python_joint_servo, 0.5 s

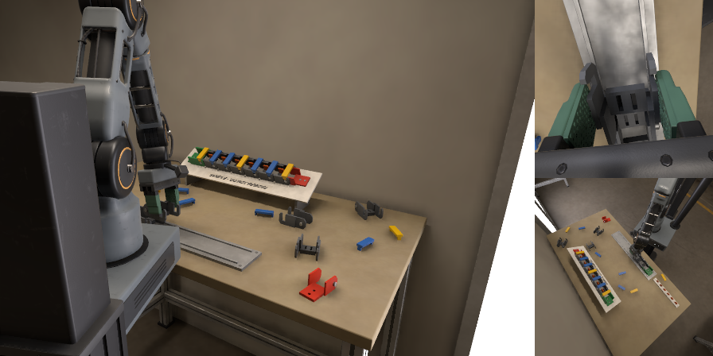R joints -5 18 138 -16 34 -50, 332 -4 79, -15 -17 -97, -93 36 8, 55. Torso joints 566. Base. Camera -558 -397 489, 94 13 -33, 15 -99 3
arm.servo_j([-0.092, 0.316, 2.410, -0.275, 0.598, -0.871])
arm.gripper.move(0.055)
torso.move(0.566)
base.move(0.000, 0.000, 0.000)

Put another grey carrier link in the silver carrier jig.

arm.servo_j([-0.087, 0.347, 2.403, -0.293, 0.568, -0.847])
arm.gripper.move(0.046)
